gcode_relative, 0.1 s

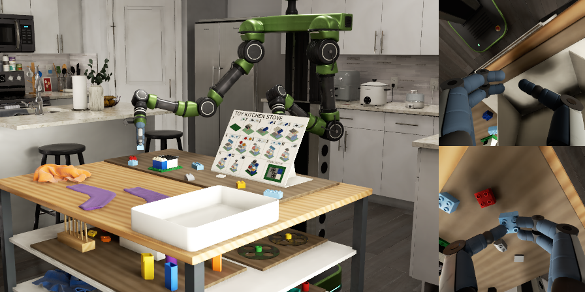R 631 -468 953, 0 0 -100, -62 -78 0, 14, tips 0 -16 130, 12 15 131, -12 15 131. L 342 168 995, 0 0 -100, 64 77 0, 20, tips 0 19 129, 12 -18 131, -12 -18 131. Base. Camera 2232 1605 1410, -71 -68 -18, -69 72 0

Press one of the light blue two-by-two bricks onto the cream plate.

T1 G91 G1 X8.0 Y23.8 Z4.5 A0.1 B0.1 C3.4 S0.0
T2 G91 G1 X0.0 Y0.0 Z0.0 A0.0 B0.0 C0.0 S20.0
